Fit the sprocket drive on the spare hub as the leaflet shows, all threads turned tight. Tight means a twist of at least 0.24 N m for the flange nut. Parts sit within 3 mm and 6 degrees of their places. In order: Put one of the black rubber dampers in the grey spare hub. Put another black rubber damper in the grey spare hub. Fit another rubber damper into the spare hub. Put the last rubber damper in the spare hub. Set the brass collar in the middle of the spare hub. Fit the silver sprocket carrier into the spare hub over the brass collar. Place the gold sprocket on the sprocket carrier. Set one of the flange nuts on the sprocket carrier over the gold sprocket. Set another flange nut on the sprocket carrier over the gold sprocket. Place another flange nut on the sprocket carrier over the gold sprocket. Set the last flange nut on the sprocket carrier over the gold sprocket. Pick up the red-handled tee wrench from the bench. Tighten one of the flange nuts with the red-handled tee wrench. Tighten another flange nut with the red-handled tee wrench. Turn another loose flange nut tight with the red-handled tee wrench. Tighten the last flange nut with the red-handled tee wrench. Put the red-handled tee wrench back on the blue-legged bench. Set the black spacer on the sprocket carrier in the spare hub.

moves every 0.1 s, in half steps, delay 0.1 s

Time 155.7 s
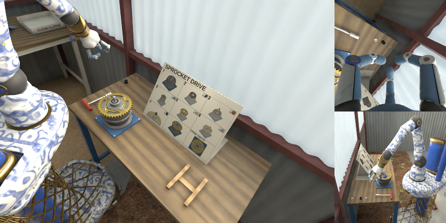C546 R425633474527586544554449567023t500481632i517509632m483509632e398526390

R581582551497508504500e642582548
R581578551493510505500e645602532
R578570546491510509500e628610524
R567558541482508513500e599606527
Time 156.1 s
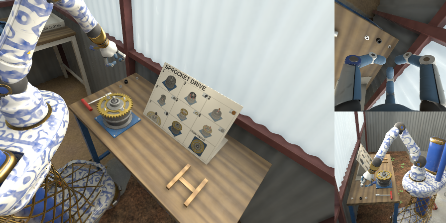C546 R442651485526588540559453565023t500481632i517509632m483509632e428546398

R555548535473506518500
R546544531468504521500
R542544531468504523500
R543548533468504523500
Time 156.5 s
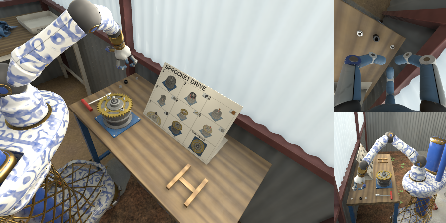C546 R453661492514597520567476570023t500481632i517509632m483509632e440568408

R545556533470504522500
R538562530479502515500
R527562524489502508500
R516548513
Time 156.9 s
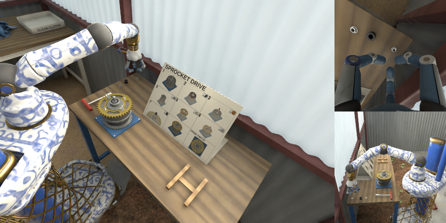C546 R461673498500600501571499571023t500481632i517509632m483509632e439589423

R507534505498500498500
R502516500
hold
hold
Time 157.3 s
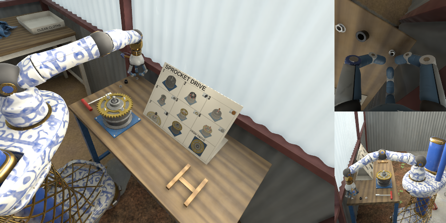C546 R462680499499600500571501571023t500481632i517509632m483509632e438593425

hold
hold
hold
R500500500
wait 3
R499512504
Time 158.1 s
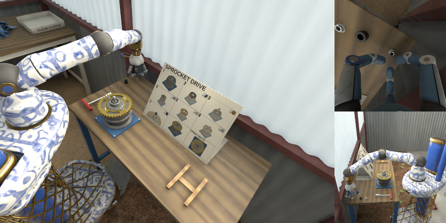C546 R462680499500600500571500571023t500481632i517509632m483509632e438593425

R497524508500498500500
R495534507500496500500
R497534504
R500530502
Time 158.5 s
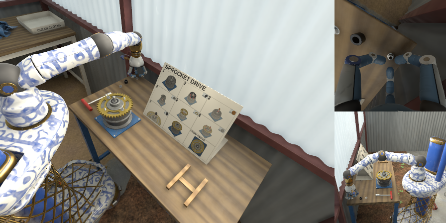C546 R462685500500600500570500572023t500481632i517509632m483509632e437597427

R500524502
hold
hold
Rm499501501
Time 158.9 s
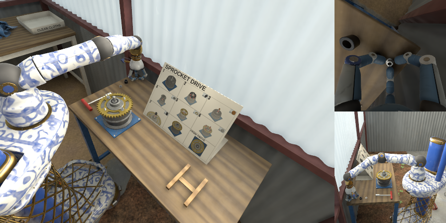C546 R462689500500600500570500572023t500480632i517509632m483510632e437599428

Rt500499501
Ri501501501
R500502500
hold
hold
Rt500505500i496498500m504498500
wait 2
Rt500504500i496498500m504498500
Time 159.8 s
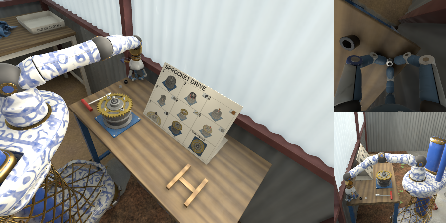C546 R462689501500600500570500572016t500485632i514508632m486508632e437599428

Ri496498501m504498501
Rt500503501
Rt500500499i499499499m501499499
Rt500502498i496498497m504498497
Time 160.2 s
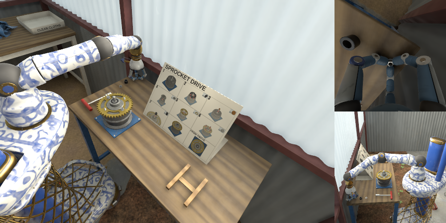C546 R462688501500600500570500572012t500487633i512507633m488507633e437599428

Rt500502497i496498496m504498496
hold
hold
R498490500
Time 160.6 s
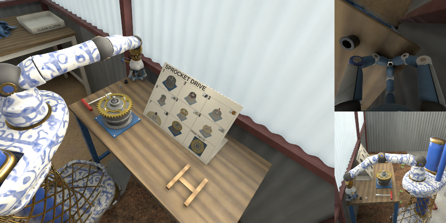C546 R462689501500600500570500572012t500486632i512507632m488507632e437599428

R498478498
R501462494502500498500
R500452486507502497500
R500446464514510490500
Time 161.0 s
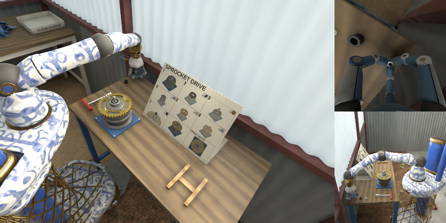C546 R461682499501600502570498571012t500486632i512507632m488507632e439593424

R498446437521518485500
R495454416527522480500
R494464408532522479500e505390387
R491466403531522481500e499412389
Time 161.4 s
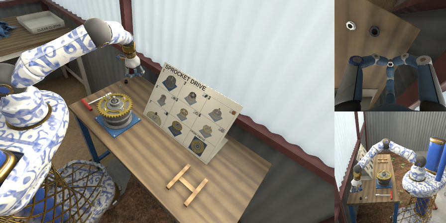C546 R461672484518596520577474558012t500486632i512507632m488507632e443569403

R488464397527524484500e495430390
R487460387517528495500e486438395
R490456379505532505500
R493454373501534508500
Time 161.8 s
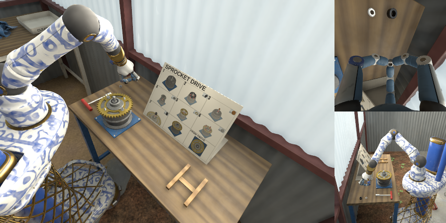C546 R460663461528592528585462537012t500486632i512507632m488507632e439554380

R493456375496532510500
R497460390487530518500
R499464405479528529500
R499466413476524537500
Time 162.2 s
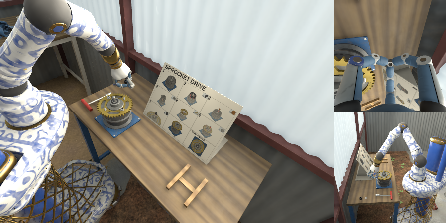C546 R459655437523596516595474519012t500486632i512507632m488507632e430544364

R497468413478524539500
R495486424483520532500
R497510441486516524500
R499526467492510515500
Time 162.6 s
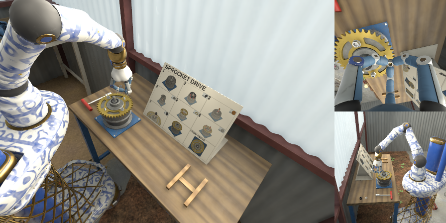C546 R457652420503600502600497507012t500486632i512507632m488507632e430546355

R500530488
R498520500
hold
hold
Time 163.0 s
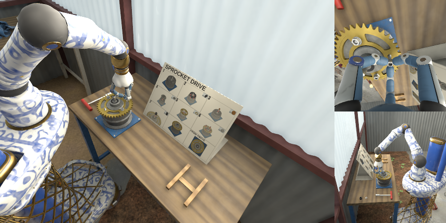C546 R457656418500600500600500505012t500486632i512507632m488507632e432549355

R500500500
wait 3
R498504502
R495510505
R495512505
R496510501
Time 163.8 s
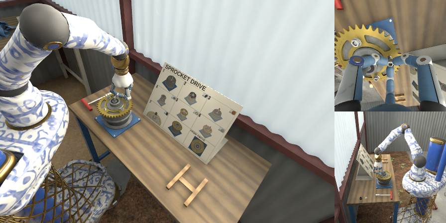C546 R457658419500600500600500505012t500486632i512507632m488507632e433549356

R498510500
R500508500
hold
R500502500
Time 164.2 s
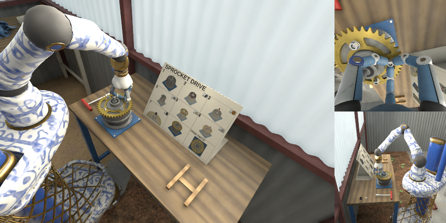C546 R456659419500600500600500505012t500486632i512507632m488507632e434550356

hold
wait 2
R500502500500522500500
R500502500500546500500
R500502502500562500500
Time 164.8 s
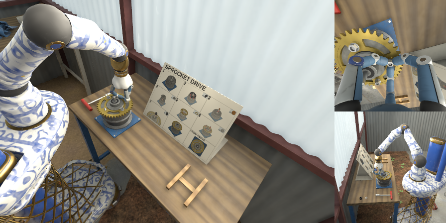C546 R456660419500600500599500489012t500486632i513506632m488508632e433548358

R502502502500568500500
R502500502500560500500
R502500502500548500500t500502499m503496498
R502500502500528500500
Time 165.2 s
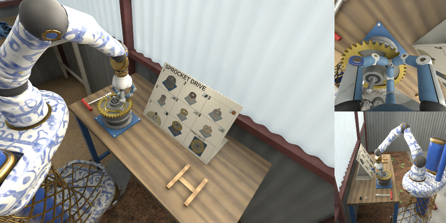C546 R456660419500600500586500450012t500486632i512506632m488507632e431545362

hold
R500500502500502500500
hold
hold
Rt500501500i498500499m502498499
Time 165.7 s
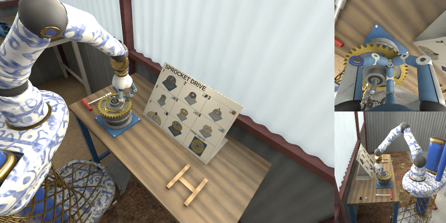C546 R456660419500600500584500445013t500485632i512507632m487507632e430545362

Rt500499500i499500500m501500500
Ri501500500m499500500
Rt500498500i502501500m498501500
Rt500497500i503501500m498501500
Rt500497500i503502500m497502500
Rt500497500i503502500m497502500
Rt500497500
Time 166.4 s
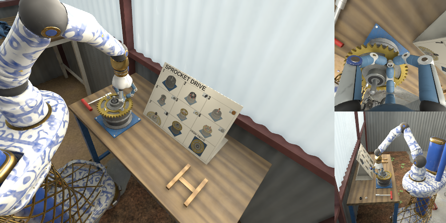C546 R456660419500600500584500445019t500482632i515508632m485509632e430545362

Ri502502501
Rm499501501
hold
hold
Rt500500501
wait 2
R500482500
R500462500
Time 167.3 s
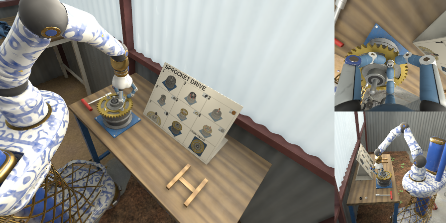C546 R456659419500600500584500445024t500480633i517510633m483510633e430544362

R493440507502500498500
R483428520507500497500
R463418541516500490500
R446412560523500485500e418446493
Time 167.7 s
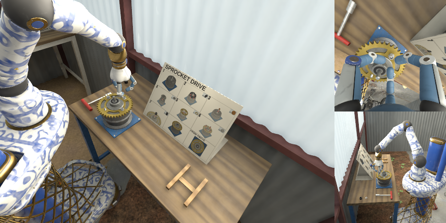C546 R454646422503600504584500445024t500480633i517510633m483510633e419536360

R436410573525500484500e410448496
R434410577527500484500e408456496
R439422569526500486500e418468493
R449440557522500487500e441480491
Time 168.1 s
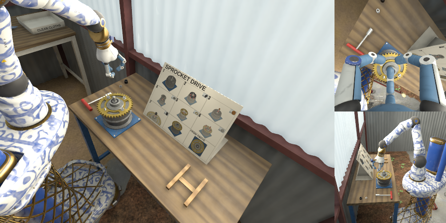C546 R441628438515596521584499445024t500480633i517510633m483510633e400526360

R470480536513500492500e471490502
R487514518507500497500e490494515
R495520507e500498512
Re502498502
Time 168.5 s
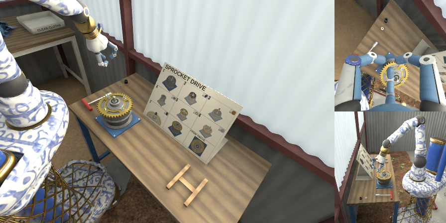C546 R436625445521594529583499445024t500480633i517510633m483510633e396524362

hold
hold
hold
hold
B497502500
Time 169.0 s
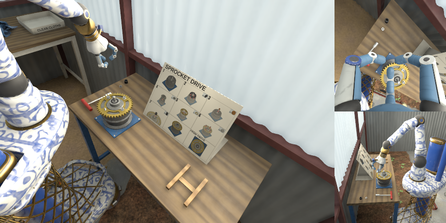C546 R436625445520593529584499445024t500480633i517510633m483510633e396524362

B490507500
B480513501
B472518502
B469519502
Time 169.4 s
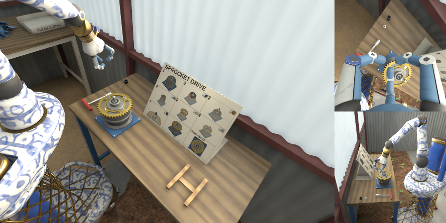C546 R429625438520593529584499445024t500480633i517510633m483510633e390524355

B472517501
B480513500
B491506500
hold
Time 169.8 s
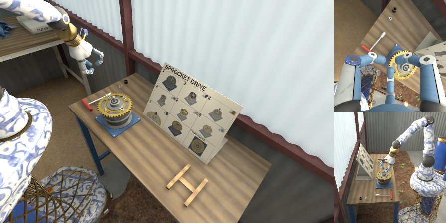C546 R422625430520593530584499445024t500480633i517510633m483510633e383524348

hold
hold
hold
hold
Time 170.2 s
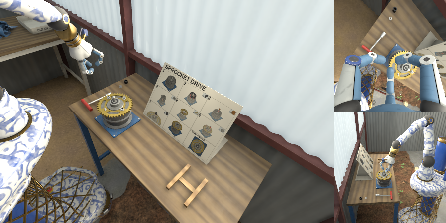C546 R423625431520593529584499445024t500480633i517510633m483510633e383524348

hold
R500482500
R501468504
R507478521504508499500
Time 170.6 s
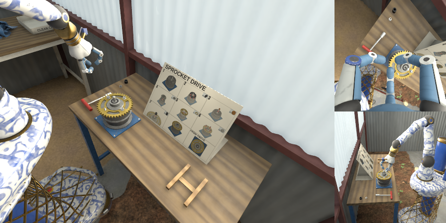C546 R423622431520593529584499445024t500480633i517510633m483510633e383525346

R514502541510514498500
R517524547515514496500e489490559
R516538541517514493500e495494556
R515546537520514491500e497498558
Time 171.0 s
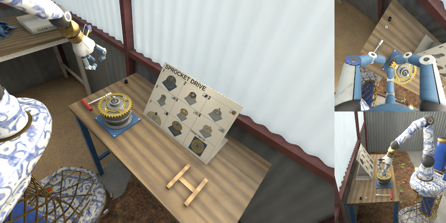C546 R426626439526590536578502437024t500480633i517510633m483510633e381523357

R512548538517512493500e507504562
R513552545512512500500e533514562
R517558549507514507500e557524561
R520562552505516509500e563532566
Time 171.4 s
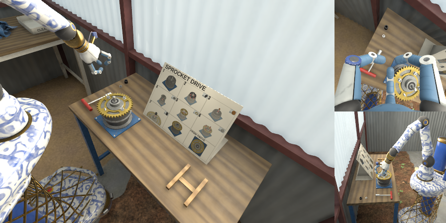C546 R430636449530586541571508430024t500480633i517510633m483510633e388526369

R521572558502518510500e565542577
R524580566500520514500e565554587
R526576567491520519500
R523566558483518522500
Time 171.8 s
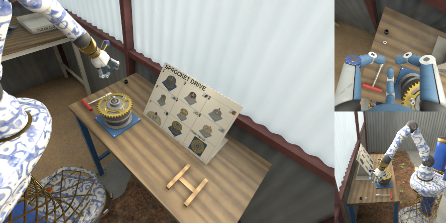C546 R435652462526590536560514421024t500480633i517510633m483510633e404537385

R521556548476516527500
R518550543471512528500
R516550543469512528500
R514556543470512526500
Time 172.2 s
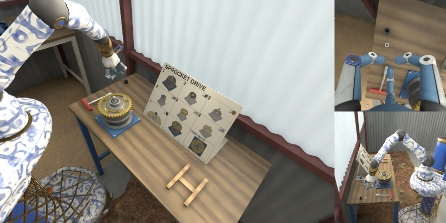C546 R438663471510598514549508413024t500480633i517510633m483510633e421558395

R509564532475510518500e532608557
R507568517482506511500
R505556507491504505500
R502540502
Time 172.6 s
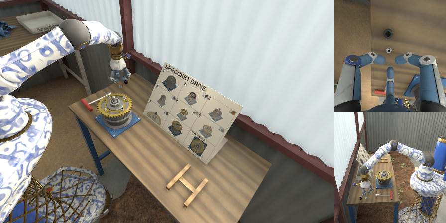C546 R440677476500600500544500410024t500480633i517510633m483510633e425577405

R500522500
hold
hold
hold
hold
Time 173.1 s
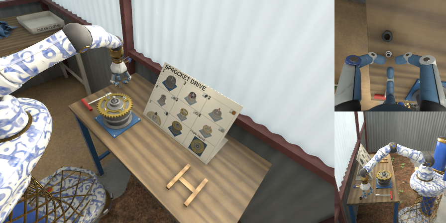C546 R440680476500600500544500410024t500480633i517510633m483510633e425579405

R500500500
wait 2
R498512502500496500500
R497526504500494500500
R497534504500494500500
R497534504
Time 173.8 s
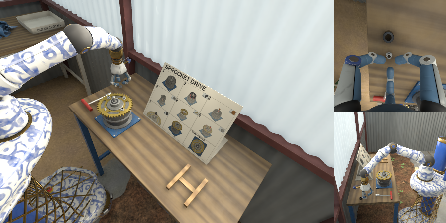C546 R439683476500600500546500411024t500480633i517510633m483510633e426582407

R498530502
R498522500
R500512500
hold
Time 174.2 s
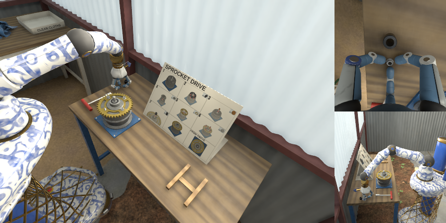C546 R439689477500600500547500412024t500480633i517510633m483510633e426585408

hold
hold
Ri501500500
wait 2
Rt500505500i496498500m504497500
hold
Ri496498500
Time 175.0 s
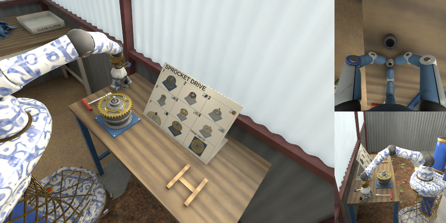C546 R439689477500600500547500412020t500482632i516509632m484509632e426585408

Rt500504500i496498500m504498500
Ri496498500m504498500
Rt500504500i496498500
Rt500499500i499499500m501500500
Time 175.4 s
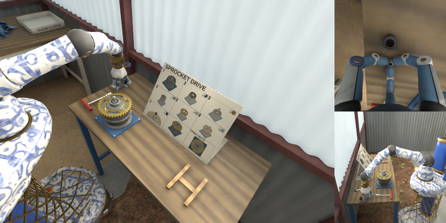C546 R439689477500600500547500412012t500487633i512508633m488507633e426585408

Rt500502498i497498497m503498497
Ri496497496m504497496
Rm504498497
hold
Ri496498498
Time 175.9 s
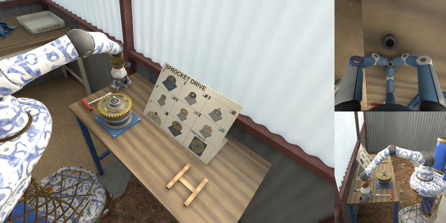C546 R439689477500600500547500412012t500486632i512507632m488507632e426585408

hold
hold
R500490500
R500478500
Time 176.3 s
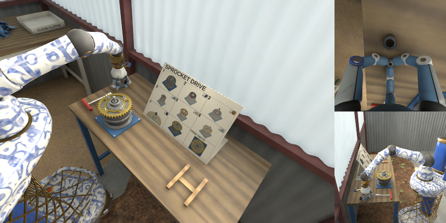C546 R439688477500600500547500412012t500486632i512507632m488507632e426584408

R498464498502500500500
R499454496504498499500
R498438486511498492500
R500422474518500487500
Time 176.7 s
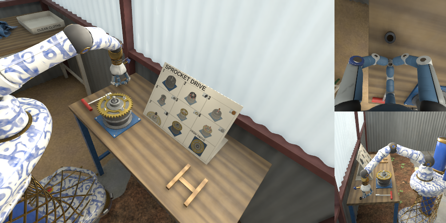C546 R439679476503600504548502412012t500486632i512507632m488507632e426575403

R499420457525500480500
R498428445530500476500
R497442431530498474500
R497454415524496477500e412386456
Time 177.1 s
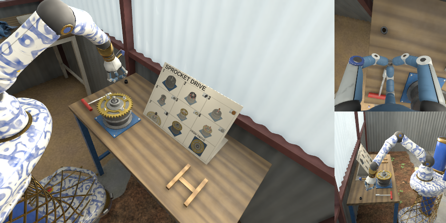C546 R439663465520595525550512414012t500486632i512507632m488507632e418551388

R495458398513496484500e409402460
R496458384502498490500
R495462374493500493500
R495464374491500493500e447452425
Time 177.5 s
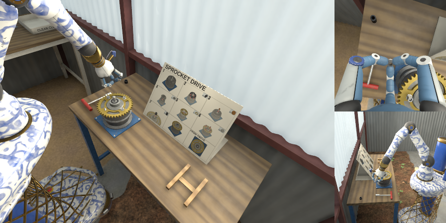C546 R439654441528591530552511415012t500486632i512507632m488507632e400533377

R496466382486498498500
R502466385481498505500
R504470397475498516500
R502474411472498526500
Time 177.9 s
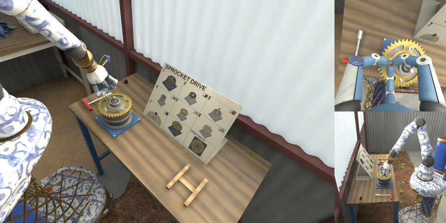C546 R438647416526595519553502415012t500486632i512507632m488507632e393527359

R499482415472498534500
R499496417476496535500
R501526441484496528500
R502552472489498521500
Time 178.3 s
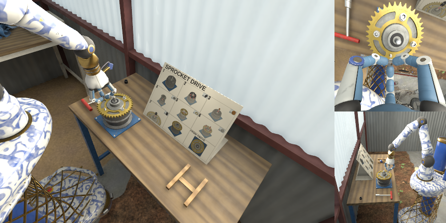C546 R438648399505600503554500416012t500486632i512507632m488507632e400531347

R501554494
R500540498497500506500
R498520500
hold
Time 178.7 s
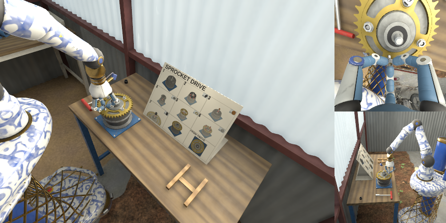C546 R438656398500600500554500416012t500486632i512507632m488507632e408537348

hold
hold
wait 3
R500504502
R497510504
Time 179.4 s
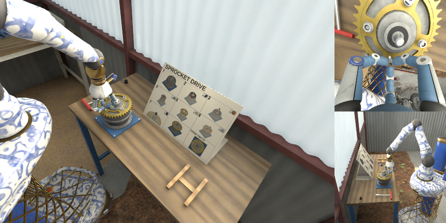C546 R438656398500600500554500416012t500486632i512507632m488507632e409537348

R497512504
R500510502
R500510500
R500508500
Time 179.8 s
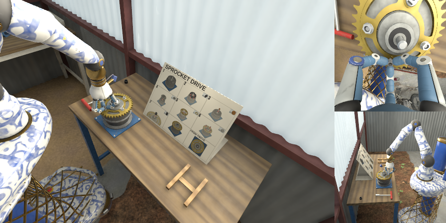C546 R437659399500600500554500416012t500486632i512507632m488507632e410538349

hold
R500502500
Ri495497496
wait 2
R500502500500522500500
